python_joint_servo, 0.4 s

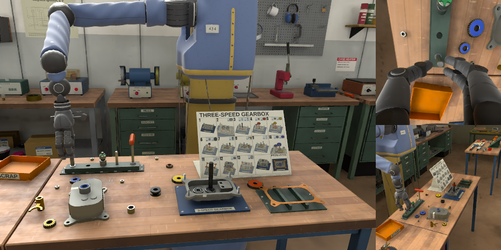R joints 76 82 -101 99 -60 -4 100, 585 -679 84, 8 6 -99, 99 9 9, 26, tips 0 -25 176, 15 24 178, -15 23 178. Torso joints 916. Base. Camera 1659 -273 552, -95 6 -31, 6 100 2
arm.servo_j([1.324, 1.434, -1.767, 1.729, -1.044, -0.073, 1.747])
arm.gripper.move(0.026)
arm.move_thumb(0.000, -0.025, 0.176)
arm.move_index(0.015, 0.024, 0.178)
arm.move_middle(-0.015, 0.023, 0.178)
torso.move(0.916)
base.move(0.000, 0.000, 0.000)

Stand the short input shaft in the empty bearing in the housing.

arm.servo_j([1.310, 1.422, -1.789, 1.716, -1.004, -0.078, 1.742])
torso.move(0.917)
